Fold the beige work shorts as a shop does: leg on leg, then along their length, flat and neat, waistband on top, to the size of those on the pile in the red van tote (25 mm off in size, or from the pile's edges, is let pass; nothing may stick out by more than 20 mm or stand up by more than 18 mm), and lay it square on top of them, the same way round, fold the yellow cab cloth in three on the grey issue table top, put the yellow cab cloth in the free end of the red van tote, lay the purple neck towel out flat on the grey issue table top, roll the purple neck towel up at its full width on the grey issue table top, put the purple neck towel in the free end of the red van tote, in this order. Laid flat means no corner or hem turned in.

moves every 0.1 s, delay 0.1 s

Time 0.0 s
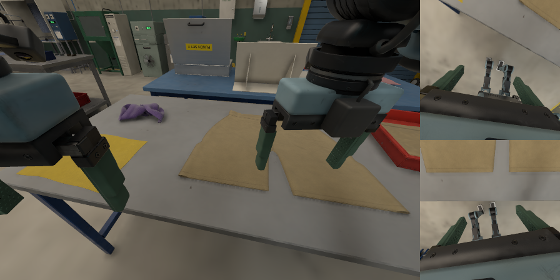C538 R534543293499600500600501500110e607509274 L458538274500600500600500501110e386507268 E499538

hold
E500494
E500478
E500454
E500427
E500400
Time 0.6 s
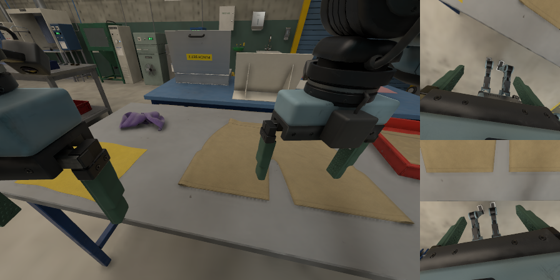C533 R534545293499600500600501500110e607511274 L458539273500600500600500501110e386508267 E499533

E500375
E467388
E412428
E363467
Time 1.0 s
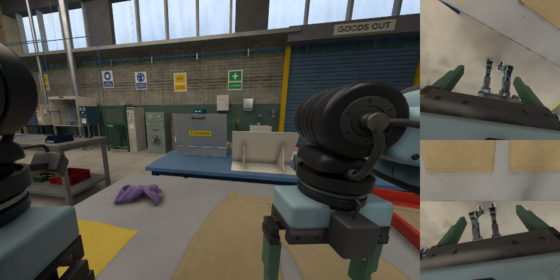C507 R533556292499600500600501503110e606521275 L457550270500600500600500504110e385519263 E497507

E335489
E327496
E368535
E422579
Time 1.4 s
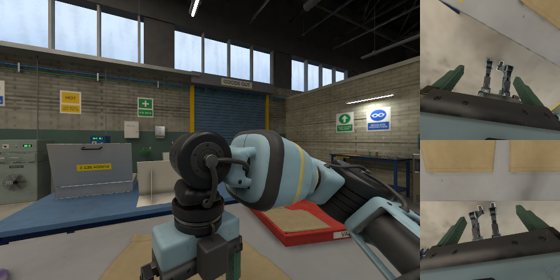C500 R488558300499600500579501561110e557524329 L440552238500600500579500562110e385521189 E461500

E467609
E489610
E497592
E499565
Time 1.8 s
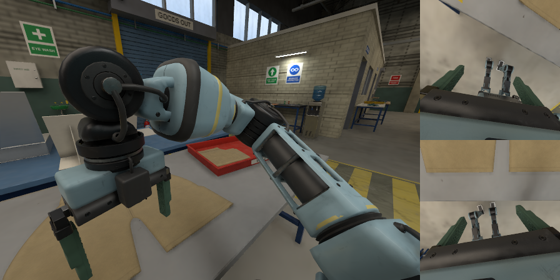C521 R469550295500600499560501580110e528515341 L439544222500600500559500580110e399513161 E446521

E500537
hold
hold
hold
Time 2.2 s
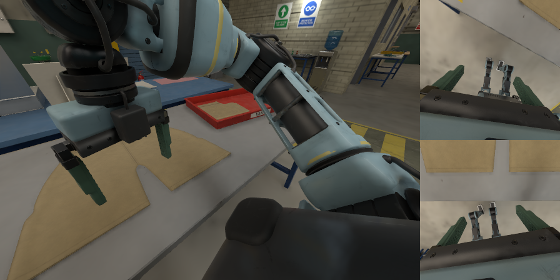C534 R469545296500600499560501580110e528510342 L439539223500600500559500580110e399508162 E446534

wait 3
E503502
E521513
E549529
E576544
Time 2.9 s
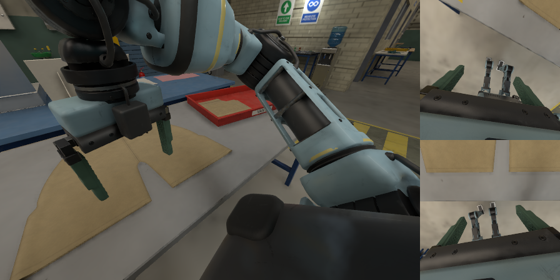C535 R470544297500600499562501579110e530510342 L439539225500600500561500579110e398507165 E447535

E586550
E573542
hold
hold
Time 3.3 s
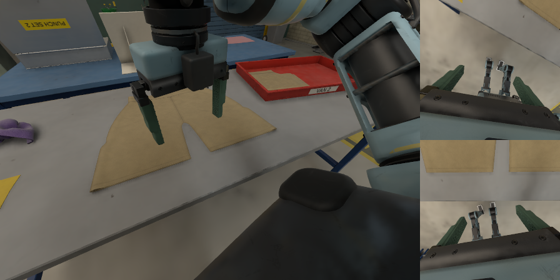C546 R493540304499600500583501555110e564506328 L440535246500600500583500556110e383504202 E465546

hold
hold
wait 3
B501501499
B503503495
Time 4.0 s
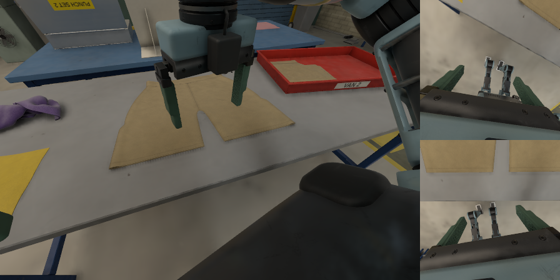C548 R499540305499600500587501549110e571505324 L442534251500600500587500550110e381503211 E469548

B507508490
B512513483
B517517477
B521521471
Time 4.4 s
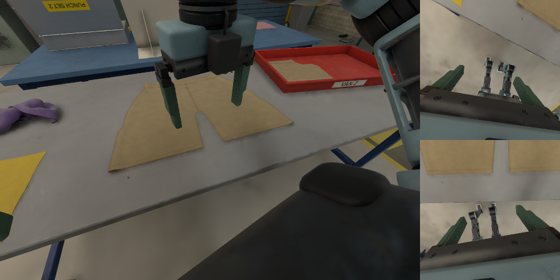C548 R499540305499600500587501549110e571505324 L442534251500600500587500550110e381503211 E469548

B524525466
B527528461
B530530458
B533532455
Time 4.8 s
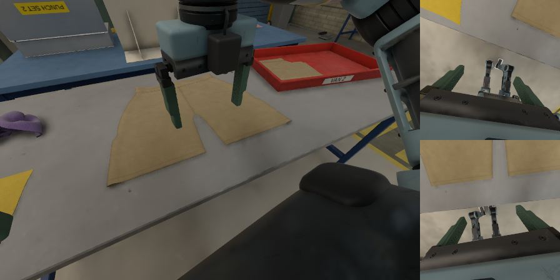C548 R499540305499600500587501549110e571505324 L442534251500600500587500550110e381503211 E469548

B535534452
B536536450
B536536449
B536536449
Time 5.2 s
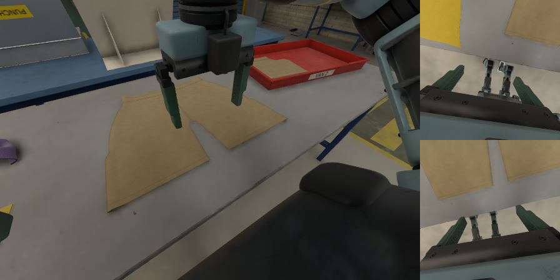C548 R499540305499600500587501549110e571505324 L442534251500600500587500550110e381503211 E469548

B536535450
B535535452
B533533454
B531531457
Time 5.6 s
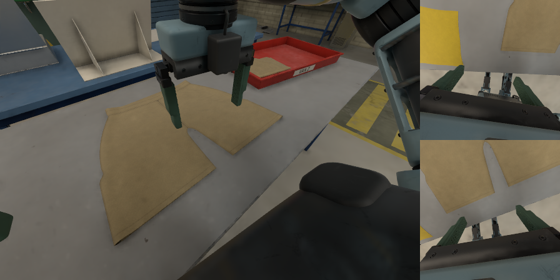C548 R499540305499600500587501549110e571505324 L442534251500600500587500550110e381503211 E469548

B528528460
B525525465
B521521470
B517518476
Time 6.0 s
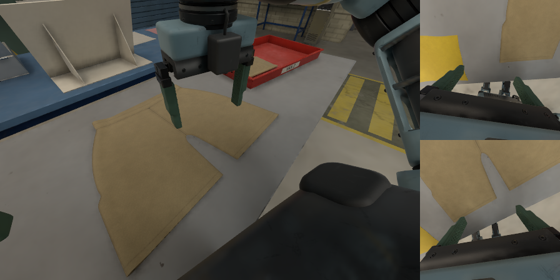C548 R499540305499600500587501549110e571505324 L442534251500600500587500550110e381503211 E469548

B512514482
B508509488
B504504494
hold
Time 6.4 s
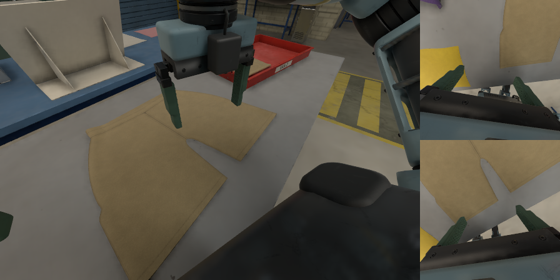C548 R499540305500600500587501549110e571505324 L442534251500600500587500550110e381503211 E469548

hold
hold
hold
hold
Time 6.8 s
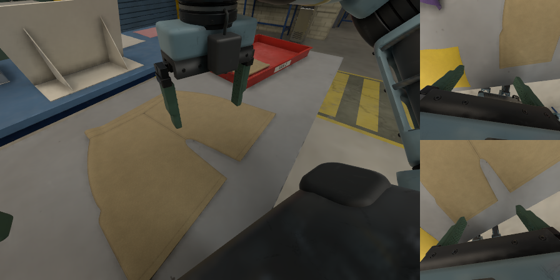C548 R499540305499600500587501549110e571505324 L442534251500600500587500550110e381503211 E469548

hold
R499504499500499500460 L494504503500499500460
R499509497500498500460 L487509507501499501460
R497512496500498500460 L482513510501499501460
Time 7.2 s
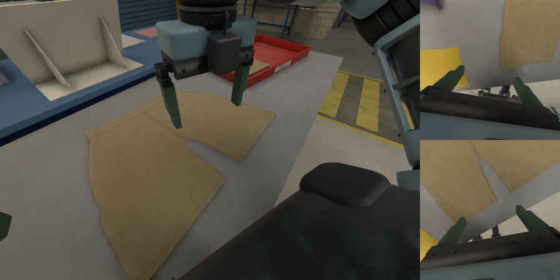C548 R498540305499600500587501549107e571506324 L441534251500600500587500550101e380504211 E469548

R497513496500498500460 L481515512501498501460
R496514495500497499466 L479516514502498501472
R495514493500496499500 L478516515502498501500
R494514491500496500500 L476516517502498501500
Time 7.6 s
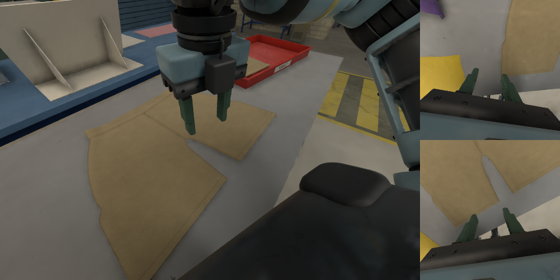C548 R497546303500600500585500552049e569508325 L433541256499600502585500552044e377509209 E469548

R493513489500496500500 L476515519503497502500
R491512487500496500500 L476513523504497503500
R489512485500496500500e486498500 L477513526504496503500e499506503
R488512483500496500500 L478513531504496503500e501504507
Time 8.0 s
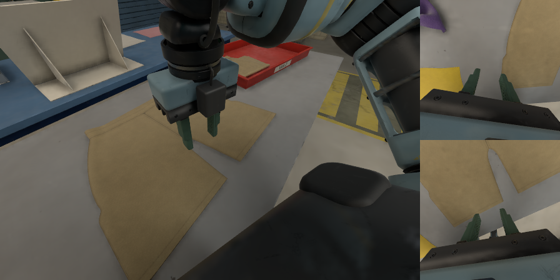C548 R494551299500600500582500558044e565510326 L423547265496600506583500556044e375515208 E469548

R487511481500496501500 L479512534505496504500
R486511480500496501500 L481511537505496504500
R485511480500496500500 L482510540505496504500
R485512479500496500500 L484511542505496504500
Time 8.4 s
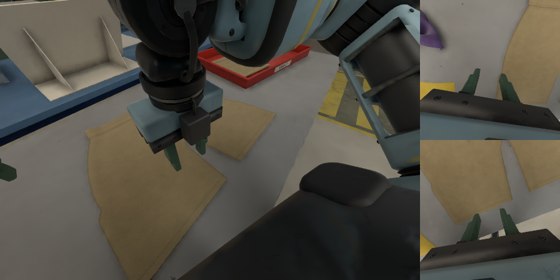C548 R488556291500600500578500562044e557509326 L414552279491599511579500561044e376517213 E469548

R485513479499496500500 L485512543505496504500
R486513480499496499500e476500496 L487513542505496504500e510502522
R487513480499496499500 L488513540506496504500
R487513480499496499500 L490513539506496505500
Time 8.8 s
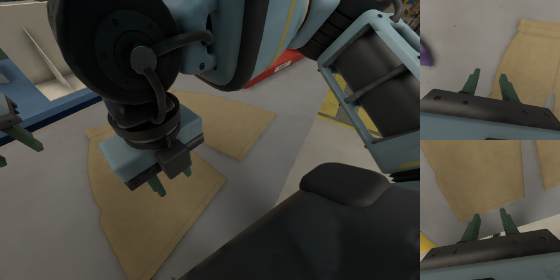C548 R482562282501600500574500567044e546510325 L407557297485597517576501566044e380519222 E469548

R487513480498497499500 L491515539505496505500
R487513481498497499500 L492514540504497504500
R488513482498497499500 L493514539504497504500
R488513482498497498500 L495514538505497504500e516505523
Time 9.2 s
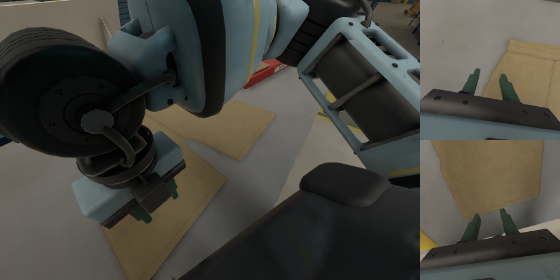C548 R476567274503600498571500571044e535512323 L403564314478595522572501570044e385522232 E469548

R488512482 L496515536505497504500e517506524
R489511483499498499500 L497514535504497504500e519505523
R490511484499497499500 L498513534504497504500
R490510485499497499500e484501492 L499512532504498503500
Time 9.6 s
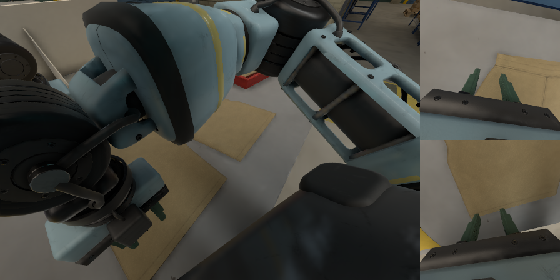C548 R471573266505600496568500573044e526514320 L401570329471592526568501573044e393525243 E469548

R491509486499498499500e485502492 L500512530504498503500
R492508487499498500500e486503492 L501510527503498503500
R493508489499498500500e488505494 L502510524503498503500
R494507490 L501508521
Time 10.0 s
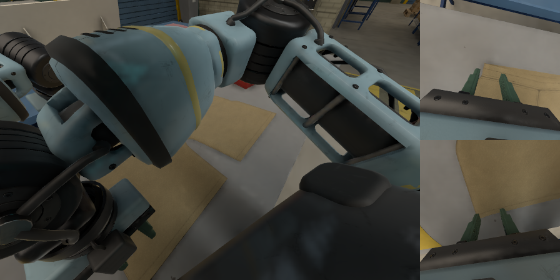C548 R467577260507600494565500576044e519516316 L400575342466590529566501576044e402528251 E469548

R495506491499499499500 L501507517502499502500
R497503495 L501504510
hold
hold
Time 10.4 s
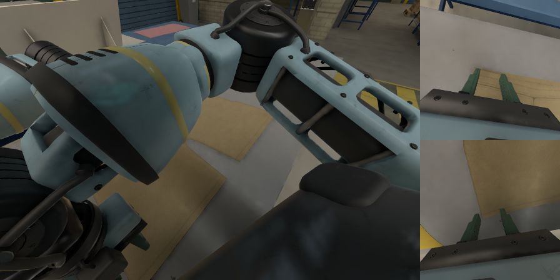C548 R464580257508599493564500577044e515518314 L401579349463588530564501577044e409531257 E469548

hold
R501503498500500500506 L500502498501500500506
R503505497 L500506496
R504508496 L499509494
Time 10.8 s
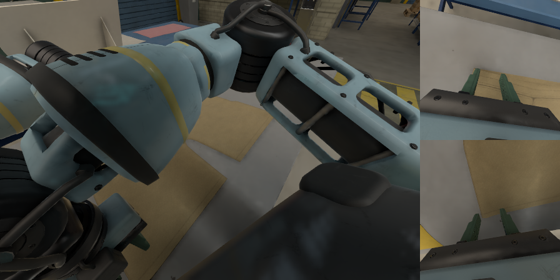C548 R465580256508599493564500577049e515518314 L400579349463588531564500577049e408531256 E469548

R505509496 L500510493
R505511495 L500511493
R504512495 L501513494
R503513497 L500513496
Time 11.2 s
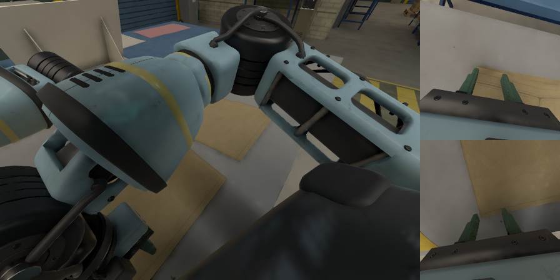C548 R466584254508599494564500577050e514520314 L400583346463587531564500577050e404533254 E469548

R502513498 L501513497
R502512499 L501512498
R501512499 L501512499
R500510500 L501511500
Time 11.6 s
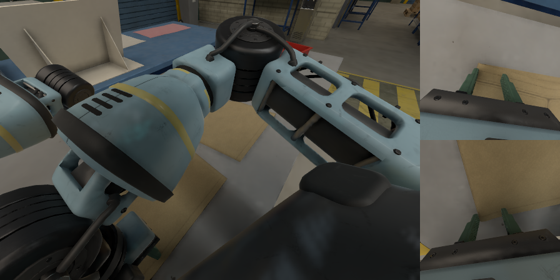C548 R467589253508599494564500577050e513523314 L401589344463587531564500577050e403536253 E469548

R500508500 L501508500
L501504500
L501503500499500499500
hold
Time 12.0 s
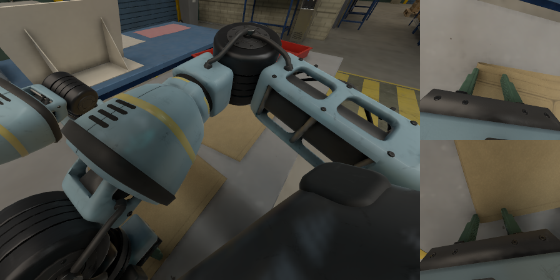C548 R467592253508600494564500577050e512524315 L401591345463587531564500577050e403537253 E469548

hold
R501503501500500500497 L501503501500500500497
R502503502 L502503502
R503503503 L502503503499500500497
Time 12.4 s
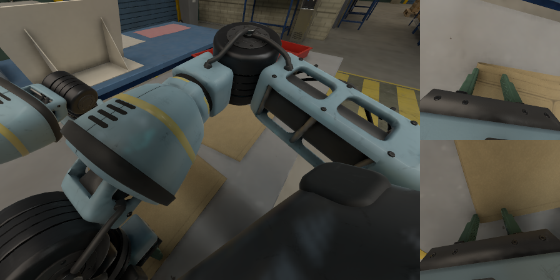C548 R467592253508600494564499577050e513524315 L401591345463588531564500577047e403537254 E469548

R503503504 L503503503
R503503504 L503503503500500499497
R502503504499500500497 L502503503
R502503503499500500497 L502503503500500500497
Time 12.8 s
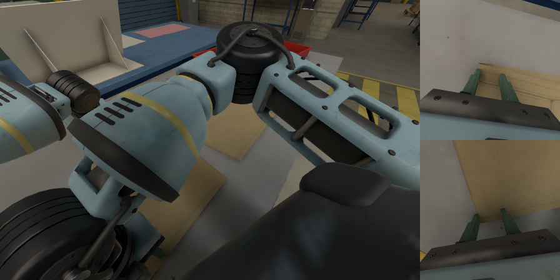C548 R468592255508600494564500577047e514524315 L402591346463588531564500577041e405538255 E469548

R503503503500500500497 L503503503
R503503504500500499497 L502503503499500500497
R503502503499500499497 L502502502
R502502502499500500497 L502502502500500500497
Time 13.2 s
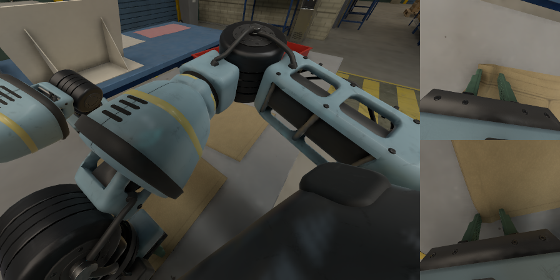C548 R469592256508600494564500577040e515524316 L403591347463588531564500577035e406538256 E469548

R501503501500500500497 L501503501
R501503501500500500497 L500503500500501499497
R500502500500500500497
R500502500499500500497 L500503500499500500497
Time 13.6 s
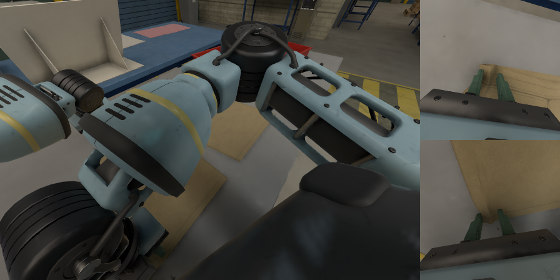C548 R470592256507600494564500577034e516524317 L403591347463587531564500577030e406538256 E469548

R500502500499500500497
R500502500499500500497 L500502500499500500497
R500503500500500499497
R500502500500500499497 L499503500500500500497
